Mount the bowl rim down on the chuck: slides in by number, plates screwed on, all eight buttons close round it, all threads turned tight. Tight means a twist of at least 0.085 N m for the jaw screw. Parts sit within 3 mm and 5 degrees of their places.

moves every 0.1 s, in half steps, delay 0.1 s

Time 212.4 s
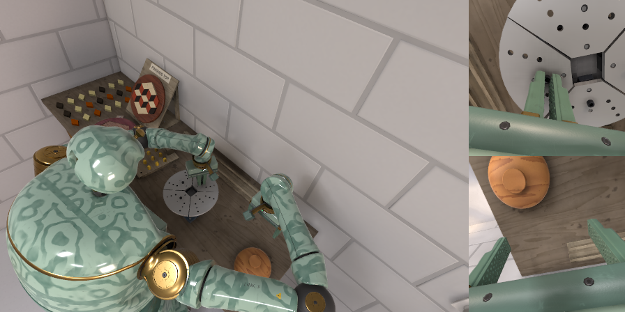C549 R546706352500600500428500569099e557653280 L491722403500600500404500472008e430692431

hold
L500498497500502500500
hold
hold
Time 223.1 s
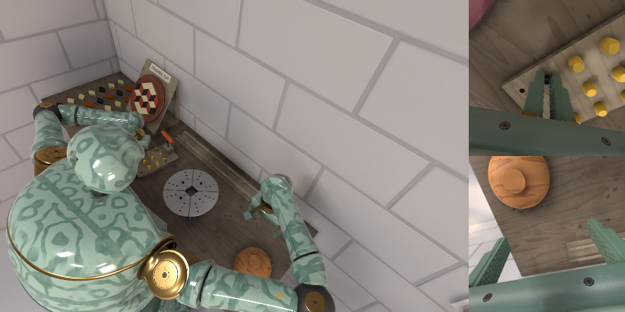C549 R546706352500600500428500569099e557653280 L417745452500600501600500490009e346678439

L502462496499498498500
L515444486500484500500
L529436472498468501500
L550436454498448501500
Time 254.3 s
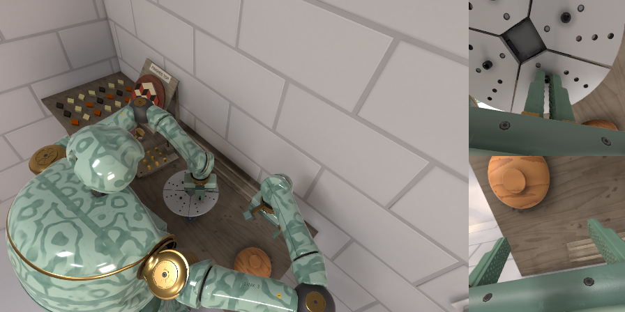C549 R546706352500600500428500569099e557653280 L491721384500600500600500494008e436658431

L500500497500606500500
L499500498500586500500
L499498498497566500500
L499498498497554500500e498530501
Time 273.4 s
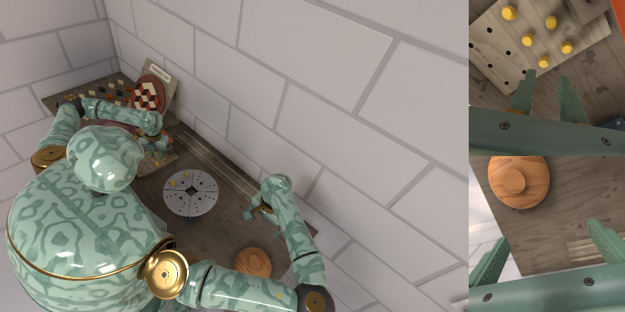C549 R546706352500600500428500569099e557653280 L438735442500600499599500489029e367674448

L498520501
L499508498
L500500500502500499500
hold
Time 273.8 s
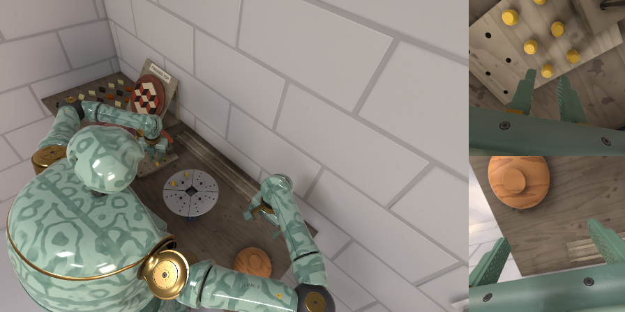C549 R546706352500600500428500569099e557653280 L437739443500600500600500490029e365677447

hold
L499506498
L499516498
L502522499
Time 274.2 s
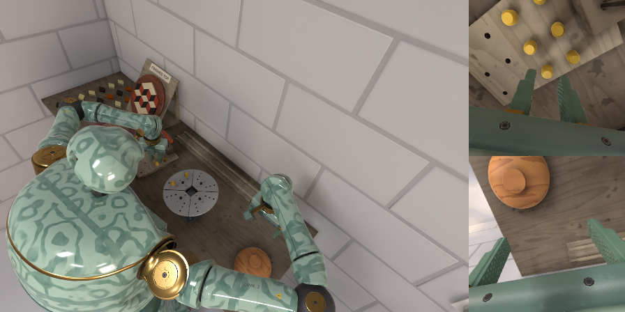C549 R546706352500600500428500569099e557653280 L437740443500600500600500490029e365677447

L502524499
L500522500
L500518500
L500510500
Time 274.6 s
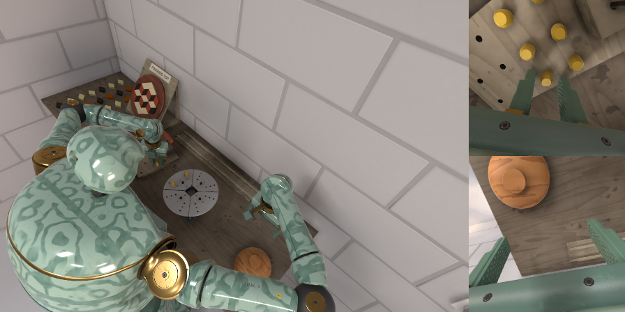C549 R546706352500600500428500569099e557653280 L437745443500600500600500490029e366680447

hold
hold
L499498498500500500471
hold
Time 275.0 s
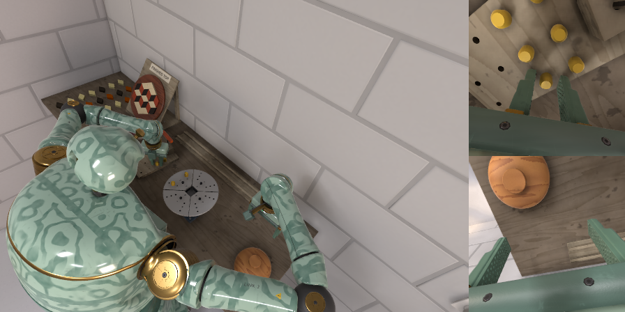C549 R546706352500600500428500569099e557653280 L437746443500600500600500490027e366680447

hold
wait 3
L500482500
L502462499
L505438496
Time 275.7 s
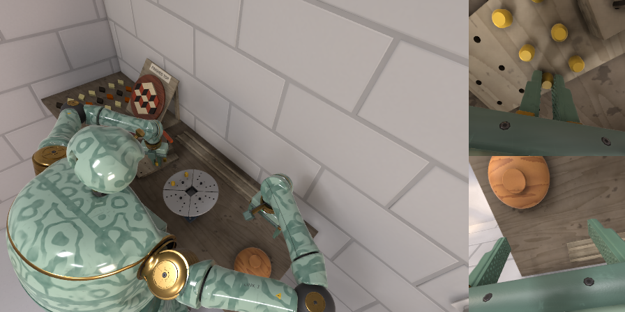C549 R546706352500600500428500569099e557653280 L437744443500600500600500490014e366680447

L511422491
L528412481
L548410471
L565420460
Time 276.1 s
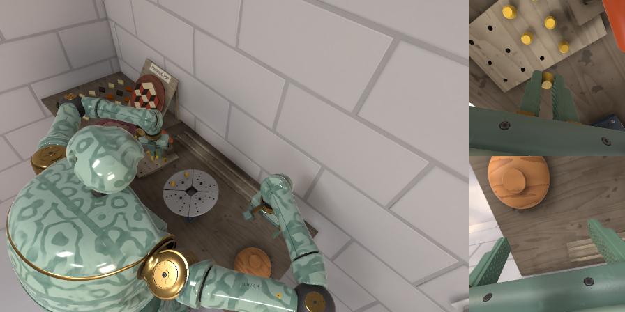C549 R546706352500600500428500569099e557653280 L440729441501600500600499490014e368672448

L578436450
L587452446
L592462442
L593472441
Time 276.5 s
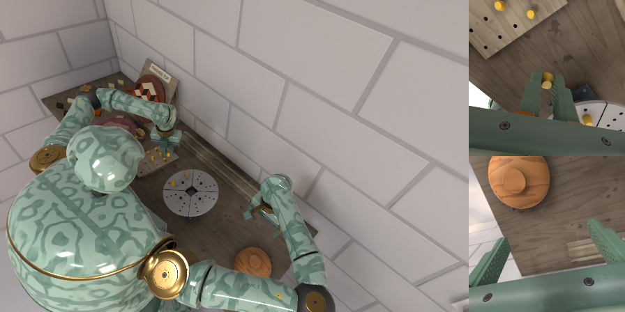C549 R546706352500600500428500569099e557653280 L457714431500600500599500490014e387662450

L593480441
L594490442
L588502444
L568520457
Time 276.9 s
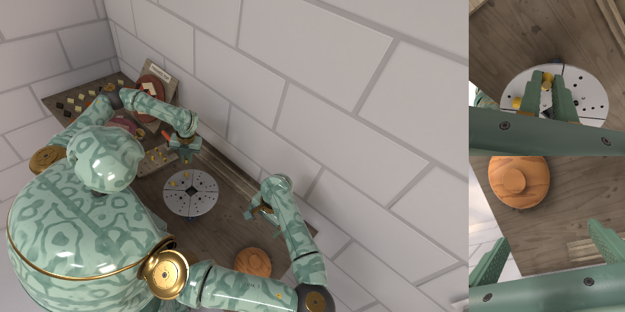C549 R546706352500600500428500569099e557653280 L477710418499600500599501490014e411657446

L544534471
L522534486
L506526495
L500514500
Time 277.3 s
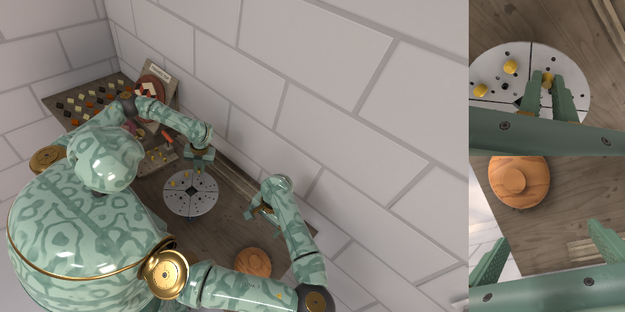C549 R546706352500600500428500569099e557653280 L488715411500600500599500490014e422660441

hold
hold
hold
L499502498
L499506498
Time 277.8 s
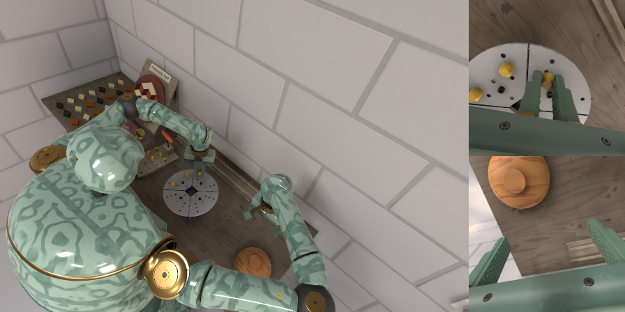C549 R546706352500600500428500569099e557653280 L488717411500600499599500490015e422662441

L500510500
L498510501
L498510501
L499510498
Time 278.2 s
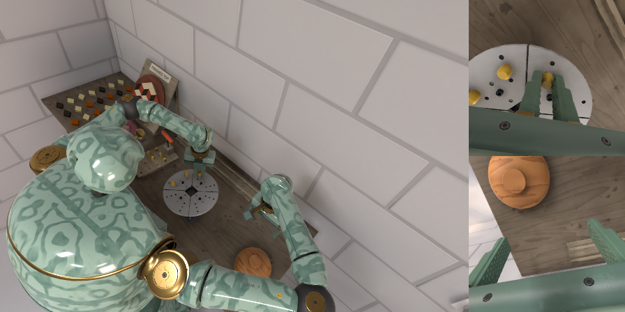C549 R546706352500600500428500569099e557653280 L488719411500600499599500490015e422663441

L499510498
L499510498
L499512498
L499514498
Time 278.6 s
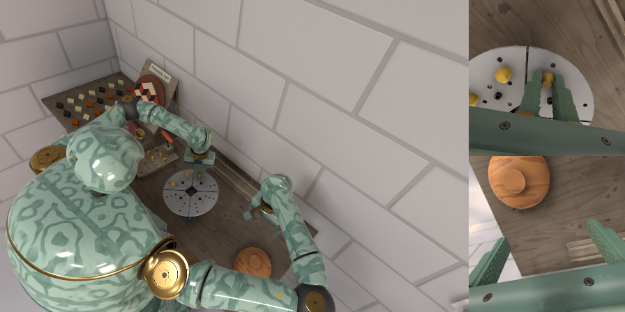C549 R546706352500600500428500569099e557653280 L488721412500600500599500490015e422664441

L499516498
L500500500
hold
L500500500
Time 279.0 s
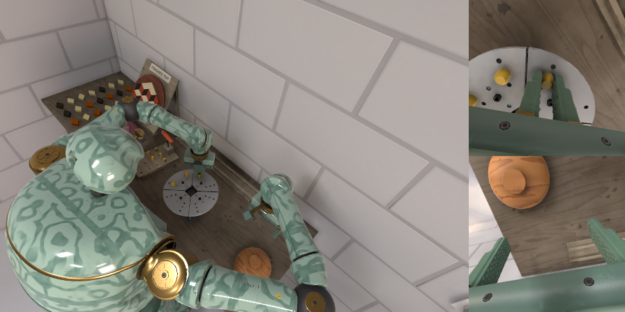C549 R546706352500600500428500569099e557653280 L488721412500600499600500490015e422665441

hold
hold
hold
L499500498500500500514
hold
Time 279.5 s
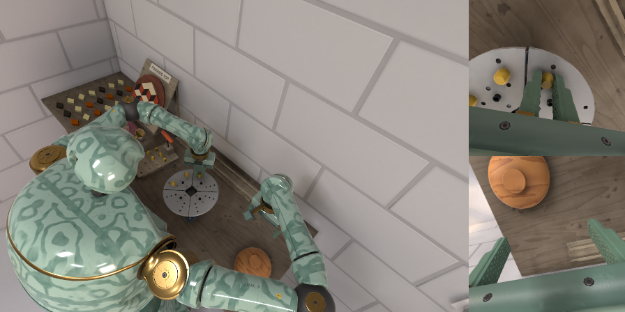C549 R546706352500600500428500569099e557653280 L488721412500600500599500490015e422665441

L499498498
hold
hold
L500488500
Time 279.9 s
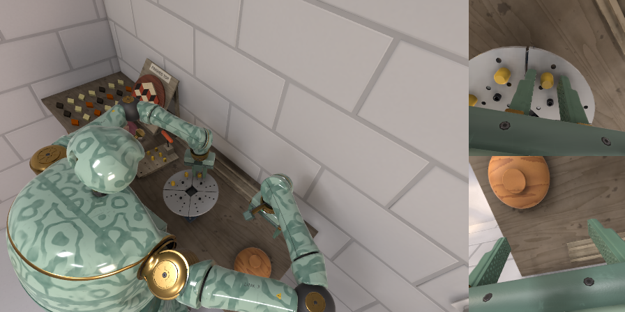C549 R546706352500600500428500569099e557653280 L488721411500600500599500490029e422665441

L500470500
L485458509
L461454525
L435466543
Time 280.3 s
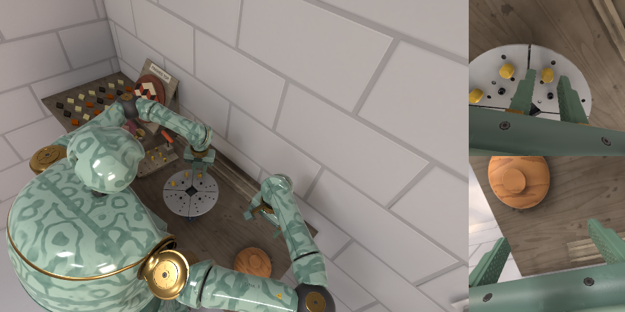C549 R546706352500600500428500569099e557653280 L487716412500600500599500490029e421661442

L416486558
L406504565
L402512566
L402518566
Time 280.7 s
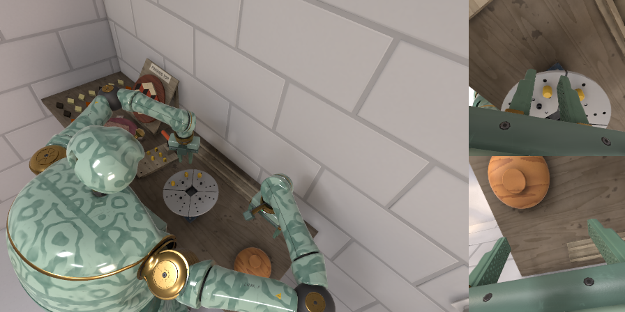C549 R546706352500600500428500569099e557653280 L471712424501600500599499490029e402660448

L402524566
L403532564
L405538563
L411548558
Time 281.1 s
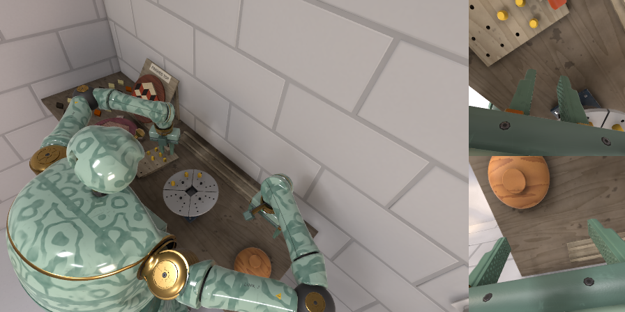C549 R546706352500600500428500569099e557653280 L450718438501600500599499490029e378665450

L422560553
L441566538
L463564524500500500500
L481552512
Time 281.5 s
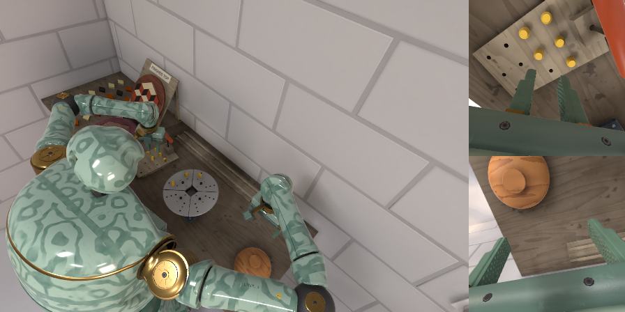C549 R546706352500600500428500569099e557653280 L433730449501600500599499490029e361672446

L494536505
L500520500
hold
L499500498
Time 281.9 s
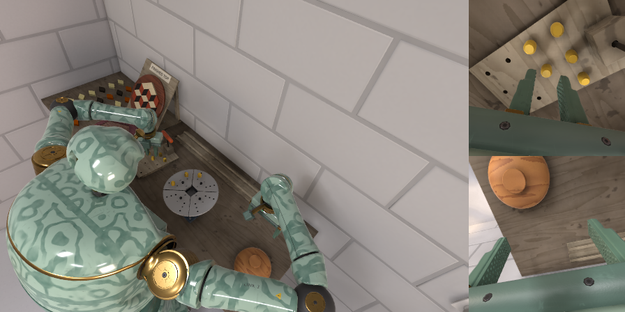C549 R546706352500600500428500569099e557653280 L431739451501600500600499490029e359676445

hold
hold
L500504500
L500516500
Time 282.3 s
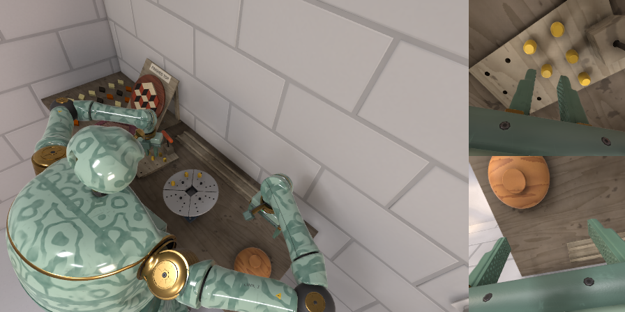C549 R546706352500600500428500569099e557653280 L431739451501600500600499490029e359676445

L499522498
L499524498
L499522498
L500518500
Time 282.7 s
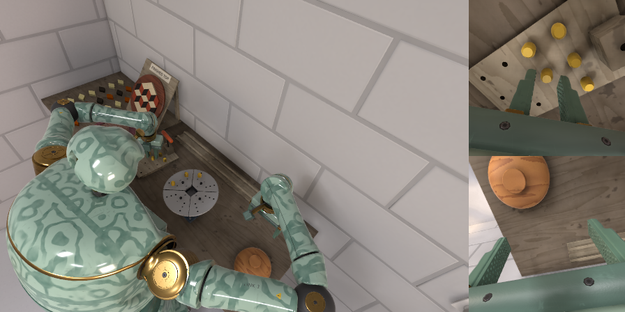C549 R546706352500600500428500569099e557653280 L431743451501600500600499490029e359678445

L499510498
hold
hold
L500498500500500500471
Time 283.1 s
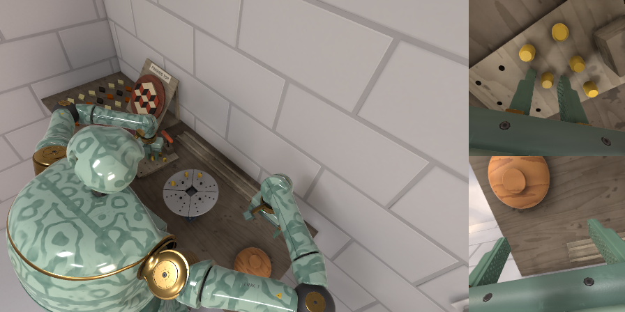C549 R546706352500600500428500569099e557653280 L431746450501600500600499490029e359679445

hold
L500500500
hold
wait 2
L500482500
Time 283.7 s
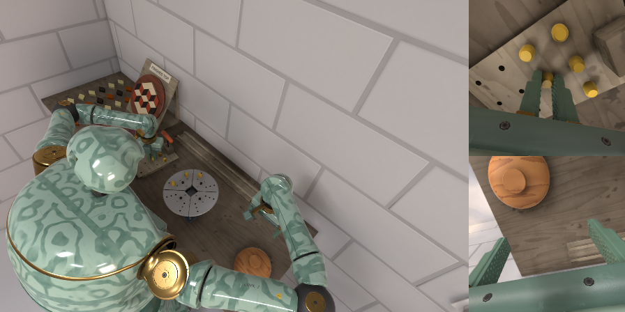C549 R546706352500600500428500569099e557653280 L431746451501600500600499490014e359679445

L500464497
L508446484500494500500
L517436467500488500500
L527432444500480500500
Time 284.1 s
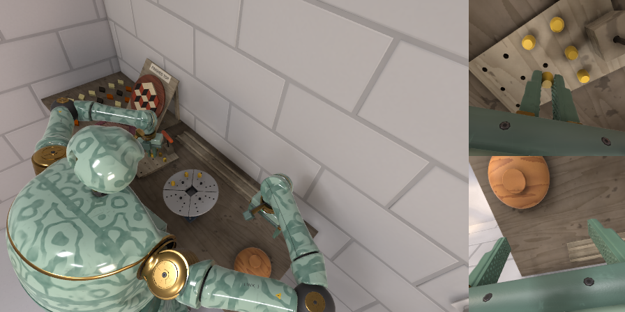C549 R546706352500600500428500569099e557653280 L432737448501600500600499493014e359677445

L537434426498474501500
L542440417498472501500
L544446413498470501500
L544448410500468500500
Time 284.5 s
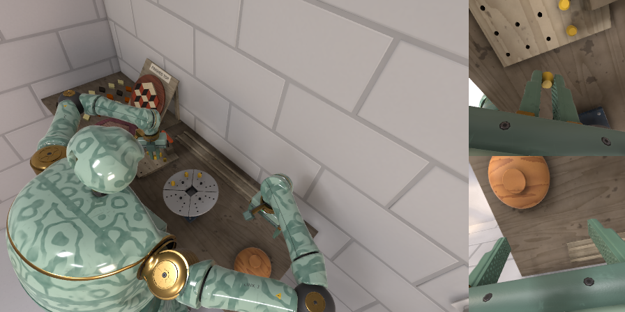C549 R546706352500600500428500569099e557653280 L440723432501600500599499512014e368669448

L543450409498468501500
L546452406498468501500
L548456408500468500500
L548460405499468498500
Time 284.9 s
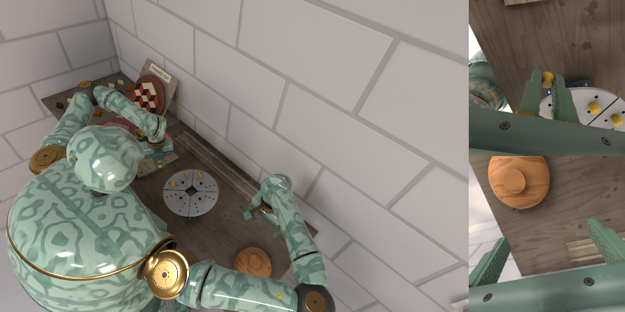C549 R546706352500600500428500569099e557653280 L450713413500600501593500535014e385658450

L547468403497466500500
L546486406497468500500
L544506413499470498500
L531530438499478498500
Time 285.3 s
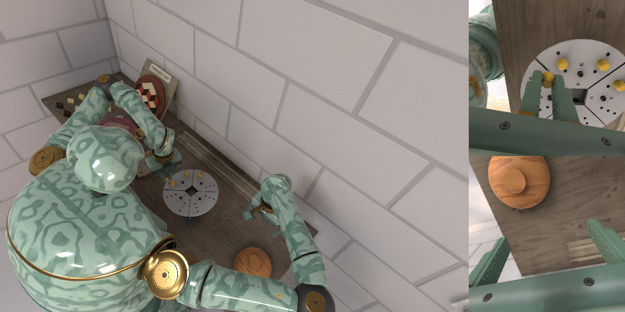C549 R546706352500600500428500569099e557653280 L460708393499600500582500557014e407646444

L517544467499488498500
L507540487
L502528496
hold
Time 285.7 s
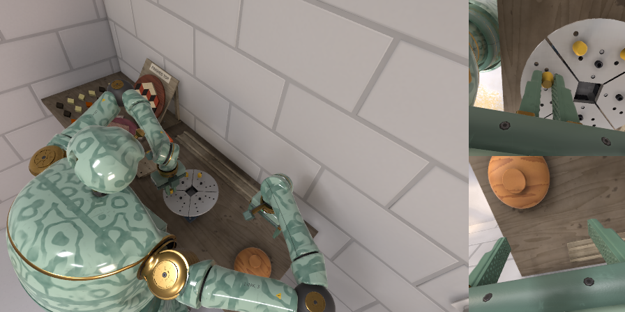C549 R546706352500600500428500569099e557653280 L463716386500600500577500563014e418648441

L499504498
hold
hold
hold
L500502500
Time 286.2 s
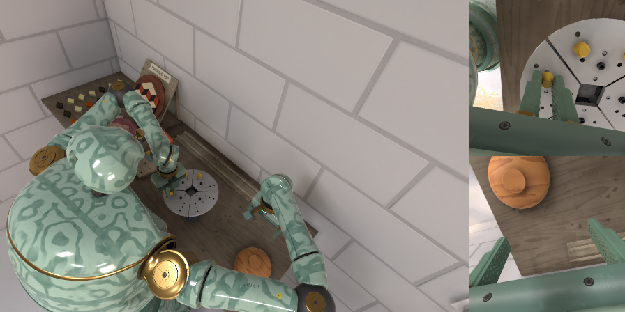C549 R546706352500600500428500569099e557653280 L463717386500600500578500563014e418649441

L500508500
L500510500
L499510498
L499510498
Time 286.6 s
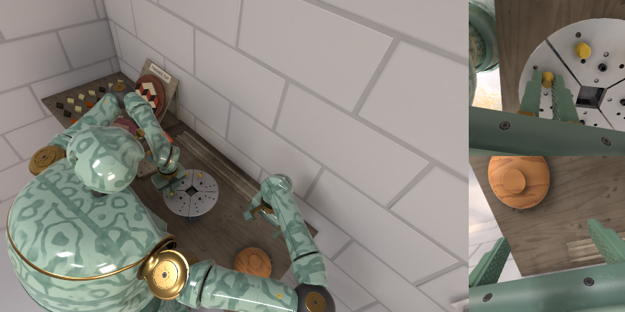C549 R546706352500600500428500569099e557653280 L464719386500600500578500563014e418650441

L499510498
L500510500
L500512500
L500514500
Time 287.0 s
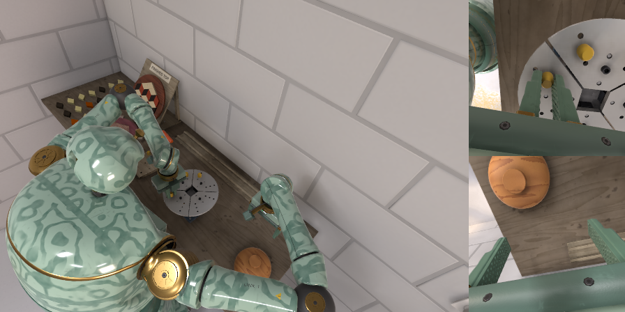C549 R546706352500600500428500569099e557653280 L463721386500600500578500563014e419652441

L500516500
L500500500
hold
hold
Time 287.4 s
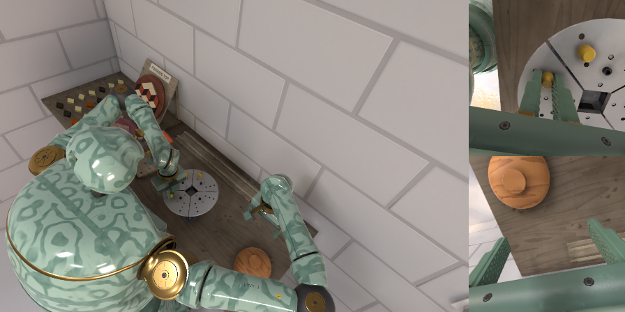C549 R546706352500600500428500569099e557653280 L463722386500600500578500563015e419652441

hold
hold
hold
L500500500500500500514
hold
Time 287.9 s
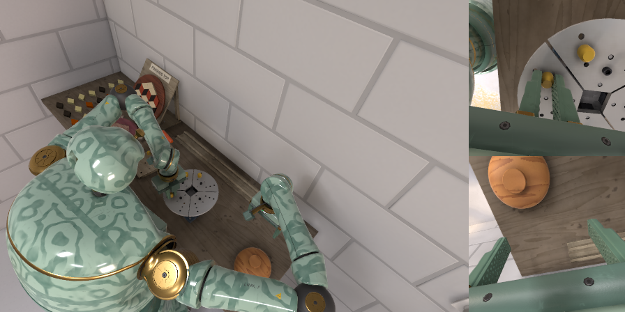C549 R546706352500600500428500569099e557653280 L463722386500600500578500563015e419652441

L500498500
L500486500
L500470500
L491458515500506500500
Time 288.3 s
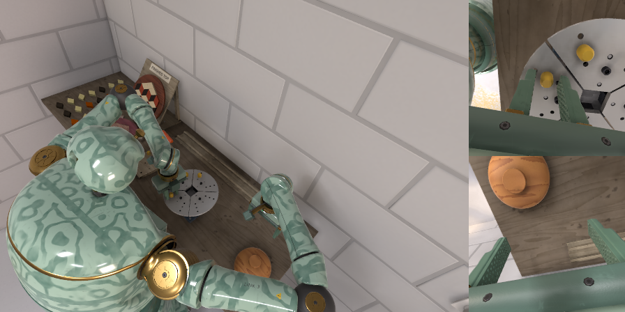C549 R546706352500600500428500569099e557653280 L464721386500600500578500563029e419652441

L478452537500516500500
L464464565500526500500
L452484588500536500500
L444500601500542500500
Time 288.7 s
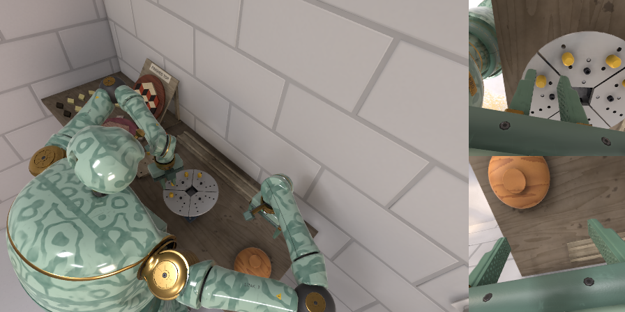C549 R546706352500600500428500569099e557653280 L459712394500600500584500554029e408648445

L443510602500544500500
L443516602501544502500
L445518603501544502500
L445520603501542502500
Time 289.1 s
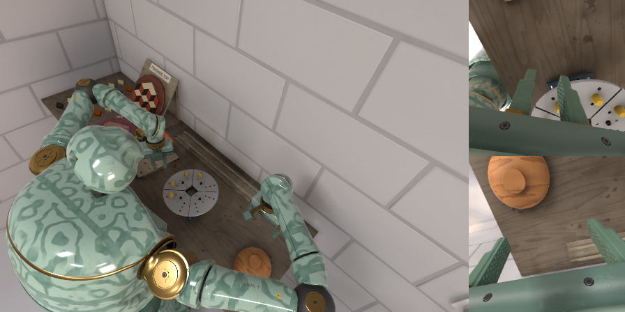C549 R546706352500600500428500569099e557653280 L447713416501600499597499525029e383657450

L444522604501542502500
L444528601503542500500
L446534600502542499500
L449546595500540500500
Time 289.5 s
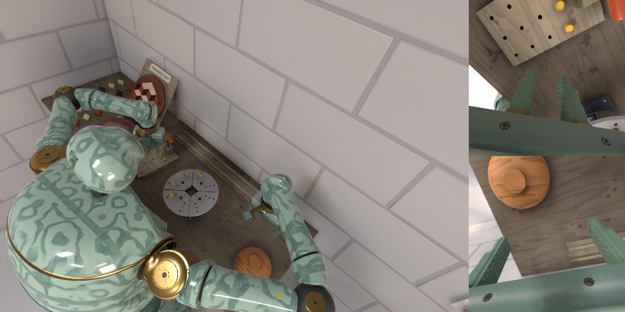C549 R546706352500600500428500569099e557653280 L436718438501600499600499493029e364666447

L453560587501536502500
L464566565503526500500
L478566540503516500500
L489554519502508499500
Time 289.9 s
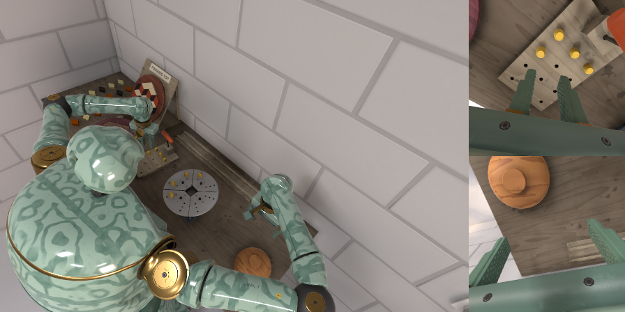C549 R546706352500600500428500569099e557653280 L426730456500600499595499468029e355673444

L496538505
L500520500
L500508500
hold
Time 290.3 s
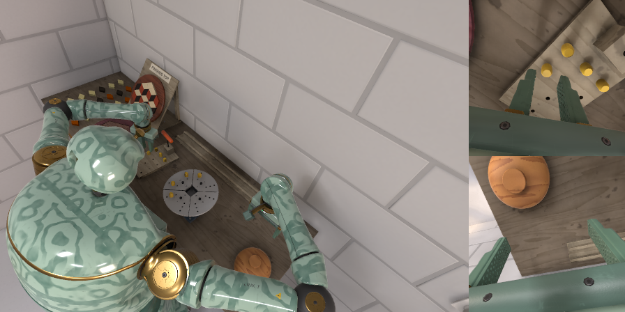C549 R546706352500600500428500569099e557653280 L425738458501600499594499465029e354677443

hold
hold
L499510498
L500520497
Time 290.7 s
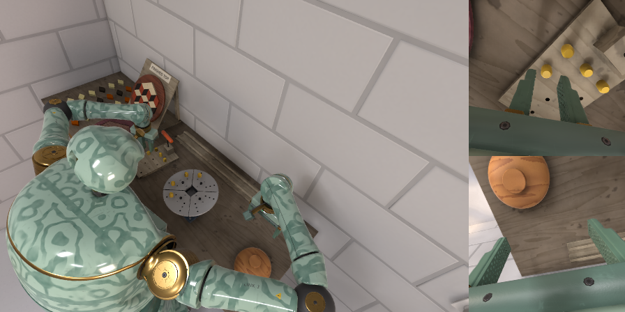C549 R546706352500600500428500569099e557653280 L425739459501600500594499465029e354677443

L499524498
L500524500
L500520500
L500514497
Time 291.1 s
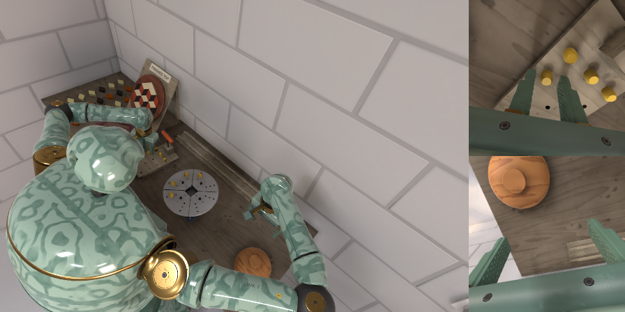C549 R546706352500600500428500569099e557653280 L425744458501600499594499465029e354679443

hold
L499502498501502502500
hold
L500498500500500500471
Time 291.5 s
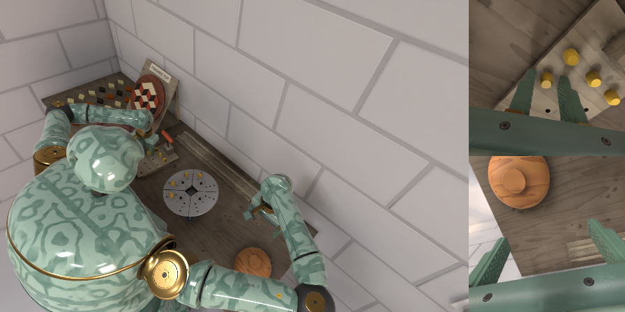C549 R546706352500600500428500569099e557653280 L425746458500600500593500464029e355680443

L500498500
hold
hold
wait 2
L499482498
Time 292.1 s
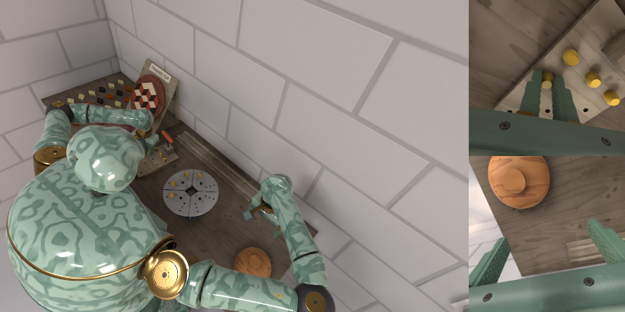C549 R546706352500600500428500569099e557653280 L425746458500600500594500465014e355680443

L500462497
L507440490
L514428476
L527424454
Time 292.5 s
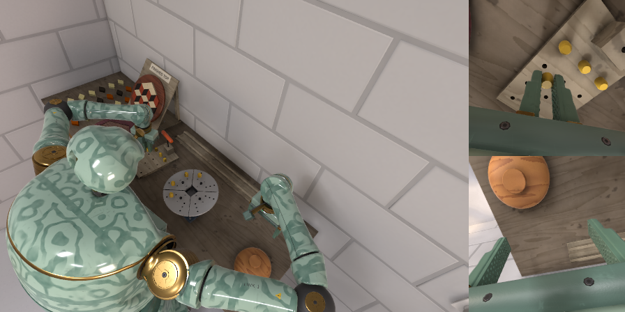C549 R546706352500600500428500569099e557653280 L426736457501600500594499465014e354677443

L540428434
L549438419
L553450411
L555458407
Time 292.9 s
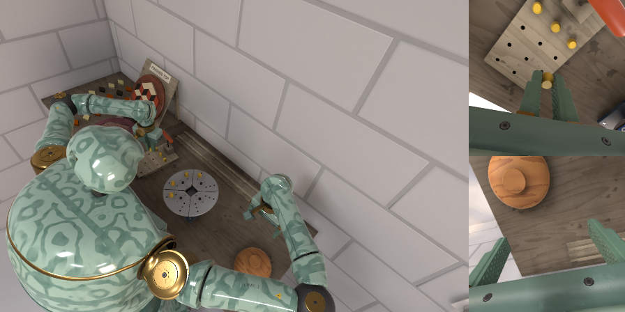C549 R546706352500600500428500569099e557653280 L435722442500600500593500464014e361671446

L556464406
L556468406
L557468403
L557468403
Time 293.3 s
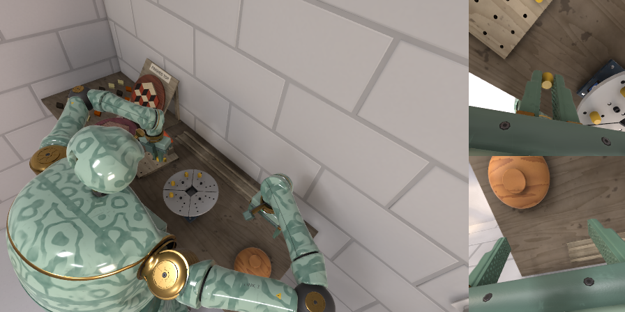C549 R546706352500600500428500569099e557653280 L447714422500600500593500464014e378665450

L558470405
L558470405
L557472403
L558478402
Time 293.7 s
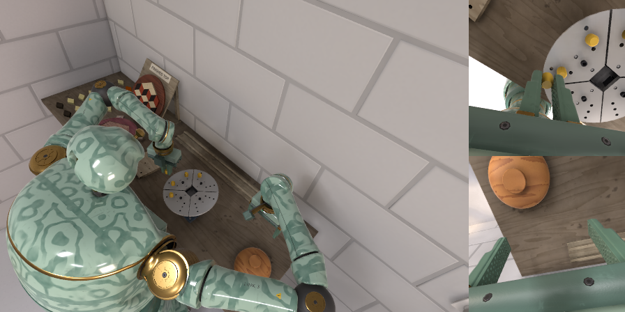C549 R546706352500600499428500569099e557653280 L459708402500600500593500464014e401655448

L558486402
L556504406499500498500
L551524415
L536540442
